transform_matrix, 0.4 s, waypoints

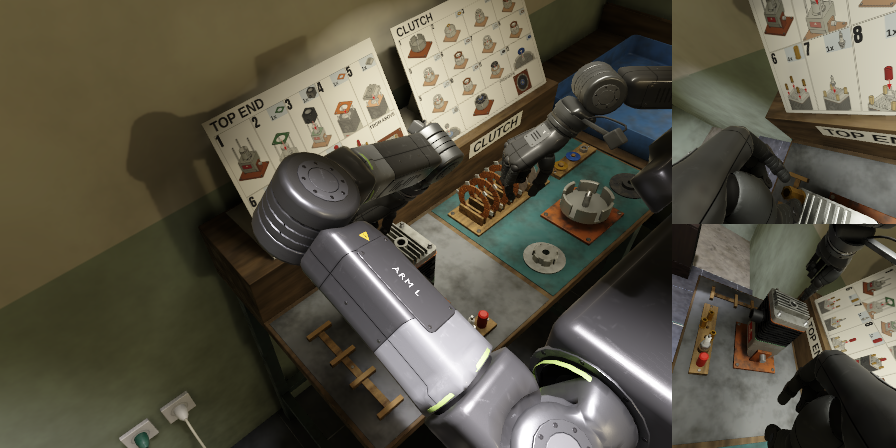R 342 -232 1090, 0 0 -100, 49 87 0, 13, tips 16 27 124, 16 66 126, 6 44 74, -10 40 66, -21 39 59. L 463 41 1084, 0 0 -100, -67 -75 0, 10, tips 15 -29 124, 15 -64 125, 6 -44 74, -10 -40 66, -22 -39 60. Base. Camera -42 435 1787, 58 -37 -72, -62 -78 -10
right matrix: -0.874 0.486 -0.003 0.342 0.486 0.874 -0.001 -0.232 0.002 -0.002 -1.000 1.090; gripper: 0.013; thumb: 0.016 0.027 0.124; index: 0.016 0.066 0.126; middle: 0.006 0.044 0.074; ring: -0.010 0.040 0.066; little: -0.021 0.039 0.059
left matrix: 0.746 -0.666 0.000 0.463 -0.666 -0.746 -0.003 0.041 0.002 0.002 -1.000 1.084; gripper: 0.010; thumb: 0.015 -0.029 0.124; index: 0.015 -0.064 0.125; middle: 0.006 -0.044 0.074; ring: -0.010 -0.040 0.066; little: -0.022 -0.039 0.060
base: 0.000 0.000 0.000

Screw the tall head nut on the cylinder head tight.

right matrix: -0.874 0.486 0.000 0.341 0.486 0.874 0.000 -0.233 0.001 0.000 -1.000 1.090; thumb: 0.015 0.027 0.124; index: 0.015 0.066 0.126; middle: 0.006 0.044 0.075
left matrix: 0.989 -0.151 -0.004 0.461 -0.151 -0.989 -0.001 0.038 -0.004 0.002 -1.000 1.084; gripper: 0.009; thumb: 0.016 -0.029 0.124; little: -0.021 -0.039 0.060
